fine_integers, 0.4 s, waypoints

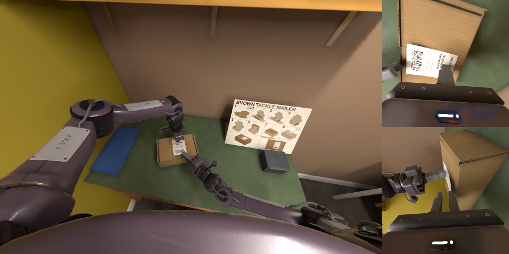R 439 49 107, 72 68 -17, -20 -4 -98, 15. L 542 95 91, 0 0 -100, 92 39 0, 0. Base. Head 2 52. Camera 130 3 759, 61 2 -79, 4 -100 0
43894,4870,10671,-15904,7851,-5175,1525,54188,9481,9130,17306,26219,-38,0,0,0,0,356,9060

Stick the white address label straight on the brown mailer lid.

40804,5940,7497,-15890,7848,-5181,1525,54188,9504,8898,17320,26230,-25,22,1,3,4,368,9063
